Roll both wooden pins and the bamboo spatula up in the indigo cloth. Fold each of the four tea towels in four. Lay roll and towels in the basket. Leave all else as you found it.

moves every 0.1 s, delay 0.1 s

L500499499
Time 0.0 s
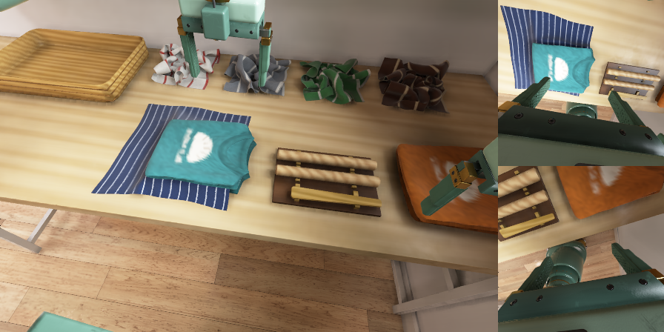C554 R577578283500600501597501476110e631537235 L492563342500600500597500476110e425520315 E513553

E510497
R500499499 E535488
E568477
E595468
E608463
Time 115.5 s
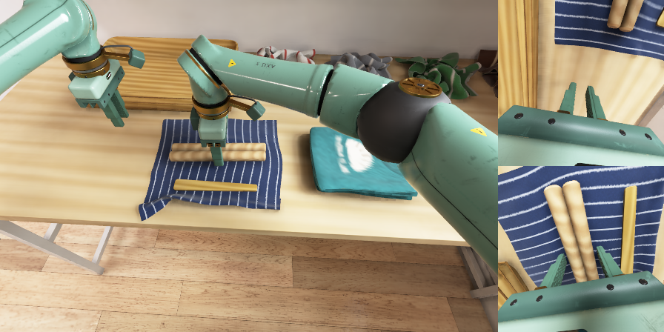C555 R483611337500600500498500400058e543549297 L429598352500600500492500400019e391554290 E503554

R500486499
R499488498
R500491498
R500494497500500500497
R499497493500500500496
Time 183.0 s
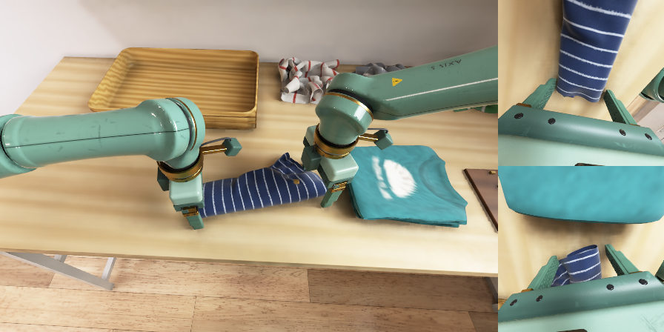C555 R536614316500600500524500403088e594524290 L474613305500600500514500401091e402561294 E503554

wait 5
R501500500
hold
hold
hold
R500499499500500500496 L500499500500500500496
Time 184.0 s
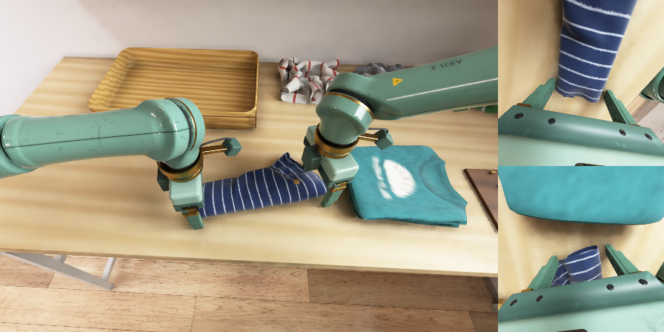C555 R536614316500600500524500403088e594524290 L474613305500600500514500401091e402561294 E503554

hold
R500499500500500500496 L500500500500500500496
R500499500500500500496 L500500499500500500496
R499500500500500500496 L500500499500500500496
R499500499500500500496 L500499499500500500496
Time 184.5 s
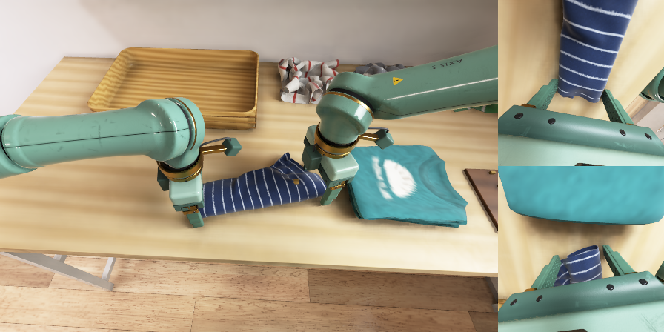C555 R536614316500600500524500403078e594524290 L474613305500600500514500401081e402561294 E503554

R500499499500500500496 L500499500500500500496
L500499500500500500495
hold
R500500500500500500496 L500500499500500500496
hold
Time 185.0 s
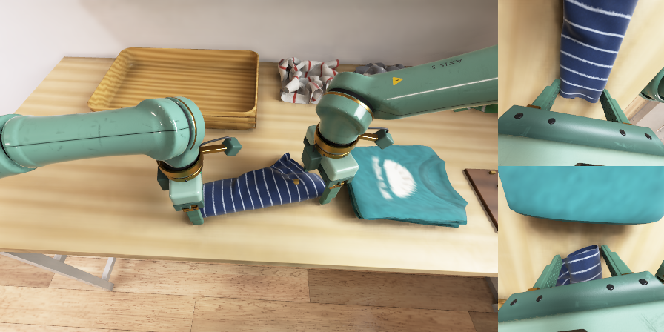C555 R536613316500600500524500403070e594524290 L474613305500600500514500401070e402561294 E503554

R500500499500500500496 L500500499500500500496
hold
R500499499500500500496 L500499500500500500496
hold
R500499500501500500496 L500499500500500500496
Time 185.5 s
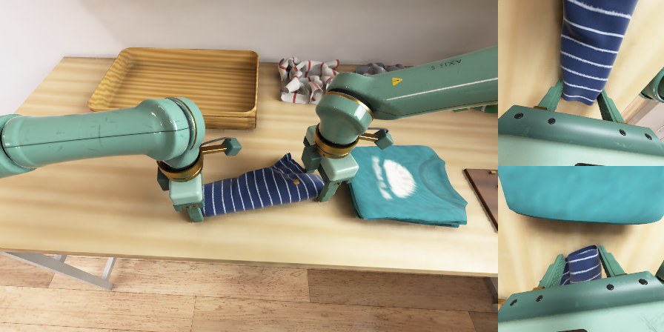C555 R536614316500600500524500403062e594524290 L474613305500600500514500401062e402561294 E503554

L500500499
R500500500500500500500
hold
hold
R500499499500500500496 L500499500500500500496
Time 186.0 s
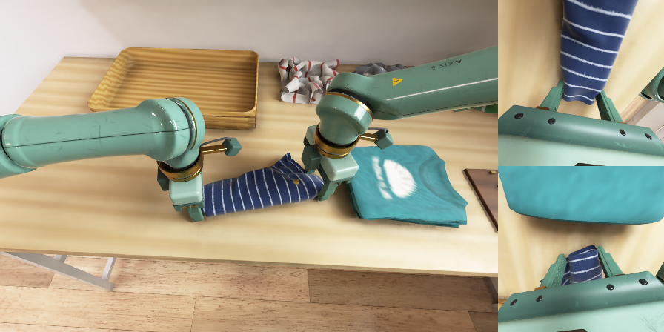C555 R536614316500600500524500403058e594524290 L474613305500600500514500401058e402561294 E503554

hold
R500499499500500500496 L500499499500500500496
hold
R500500500500500500496 L500500500500500500496
L500500500
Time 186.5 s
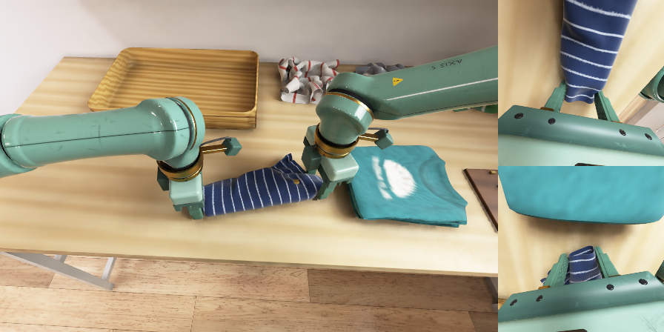C555 R536614316500600500524500403046e594524290 L474613305500600500514500401046e402561294 E503554

R500500499500500500497 L500500499501500500497
R500499499
L500499500500500500500
R500499500500500500496 L500499500500500500496
hold
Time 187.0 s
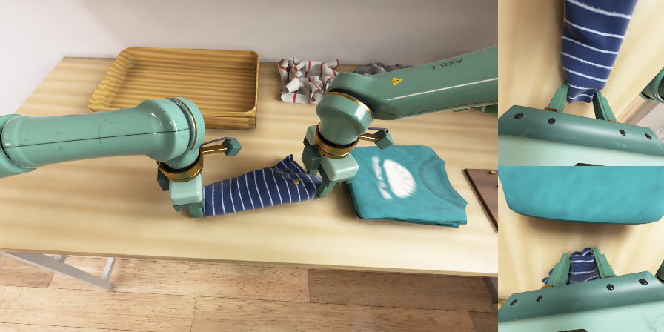C555 R536614316500600500524500403039e594524290 L474613306500600500514500401039e402561294 E503554

R500500500500500500496 L500500499500500500496
hold
R500500499500500500497 L500500500500500500497
hold
hold
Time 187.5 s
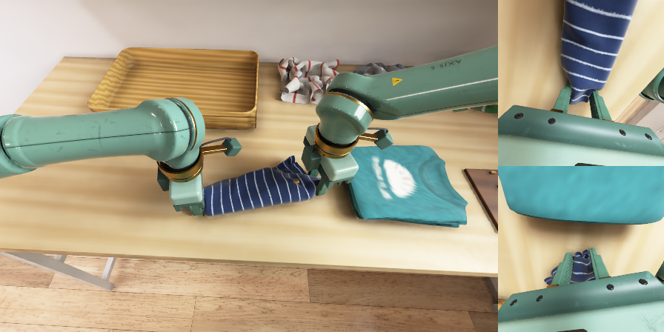C555 R536614316500600500524500403032e594524290 L474613305500600500514500401032e402561294 E503554

R500499500500500500496 L500499499500500500496
hold
R500499499500500500496 L499499500500500500496
hold
R500500500501500500496 L500500499500500500496
